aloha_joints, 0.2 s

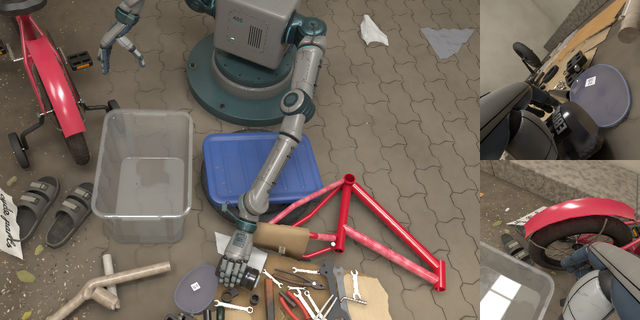R joints 161 37 38 93 89 95 -104, 557 -217 435, 17 41 -90, 43 -85 -31, 93, tips 15 -10 122, 21 103 119, 4 105 123, -13 105 119, -28 101 98. L joints 82 18 54 27 70 16 -138, 827 278 49, 34 12 -93, -94 -1 -34, 93, tips 15 10 122, 21 -103 119, 4 -105 123, -13 -106 119, -28 -102 98. Torso joints 18. Camera 1338 400 1408, -54 -16 -82, -40 91 9
[1.432, 0.308, 0.939, 0.479, 1.221, 0.284, -2.400, 1.00, 0.015, 0.010, 0.122, 0.021, -0.103, 0.119, 0.004, -0.105, 0.123, -0.013, -0.106, 0.119, -0.028, -0.102, 0.098, 2.813, 0.648, 0.661, 1.615, 1.559, 1.662, -1.809, 1.00, 0.015, -0.010, 0.122, 0.021, 0.103, 0.119, 0.004, 0.105, 0.123, -0.013, 0.105, 0.119, -0.028, 0.101, 0.098, 0.018]

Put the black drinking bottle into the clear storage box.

[1.432, 0.307, 0.938, 0.479, 1.219, 0.284, -2.397, 0.97, 0.015, 0.005, 0.122, 0.021, -0.099, 0.120, 0.004, -0.100, 0.123, -0.013, -0.101, 0.119, -0.028, -0.099, 0.100, 2.813, 0.649, 0.662, 1.616, 1.559, 1.661, -1.808, 1.00, 0.015, -0.010, 0.122, 0.021, 0.103, 0.119, 0.004, 0.105, 0.123, -0.013, 0.105, 0.119, -0.028, 0.101, 0.098, 0.018]
